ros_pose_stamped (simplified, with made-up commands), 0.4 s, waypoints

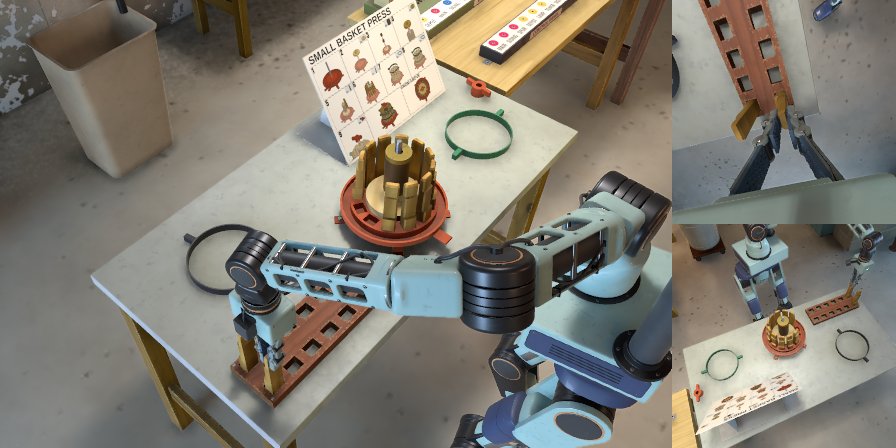R 473 378 143, 0 0 -100, -98 20 0, 12. Base. Camera 77 817 1176, 33 -56 -76, -87 -50 -1
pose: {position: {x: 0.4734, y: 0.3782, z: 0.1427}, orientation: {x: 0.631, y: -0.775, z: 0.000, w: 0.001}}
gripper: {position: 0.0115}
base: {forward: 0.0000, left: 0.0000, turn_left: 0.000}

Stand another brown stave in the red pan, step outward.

pose: {position: {x: 0.4734, y: 0.3782, z: 0.1486}, orientation: {x: 0.631, y: -0.776, z: 0.000, w: 0.001}}
gripper: {position: 0.0003}
